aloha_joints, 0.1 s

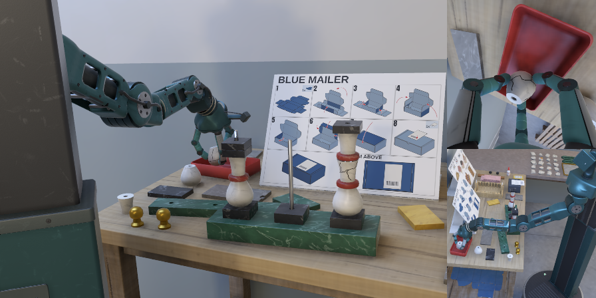R joints 36 54 41 -15 -40 -151, 632 -419 51, 28 -13 -95, -53 81 -27, 46, tips 0 -31 152, 27 15 152, -28 16 152. Torso joints 626. Base. Camera -714 -151 428, 95 -20 -25, -22 -97 -6
[0.636, 0.935, 0.719, -0.260, -0.701, -2.636, 0.31, 0.000, -0.031, 0.152, 0.027, 0.015, 0.152, -0.028, 0.016, 0.152, 0.626, 0.000, 0.000, 0.000]

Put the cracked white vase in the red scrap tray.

[0.637, 0.937, 0.663, -0.279, -0.647, -2.612, 0.21, 0.000, -0.012, 0.144, 0.001, 0.004, 0.140, 0.000, 0.001, 0.138, 0.626, 0.000, 0.000, 0.000]
